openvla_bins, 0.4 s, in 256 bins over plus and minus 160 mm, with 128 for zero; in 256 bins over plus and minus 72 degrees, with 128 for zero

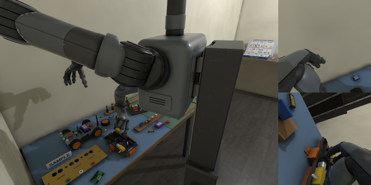R -119 225 896, -37 93 2, 60 26 -76, 46, tips 17 4 124, 27 89 125, 6 43 72, -13 41 64. L -345 -51 861, 4 91 42, 86 19 -48, 96, tips 17 13 122, 29 -106 123, 6 -107 125, -18 -107 121. Base. Camera 632, -4 -91 -42

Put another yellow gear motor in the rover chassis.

128 122 125 135 128 122 121 128 128 128 128 128 128 128 128 128 128 128 129 128 128 128 128 128 128 255 128 128 128 128 128 128 128 128 128 128 128 128 128 128 128
